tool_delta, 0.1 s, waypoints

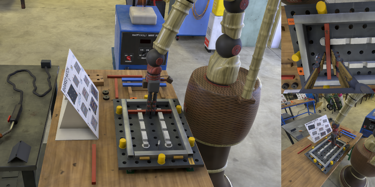R 107 859 1267, 0 100 0, 12 0 -99, 24. Base. Camera 933, 4 52 85, 100 -7 0

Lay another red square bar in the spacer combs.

R500499476500499500500 B500500500
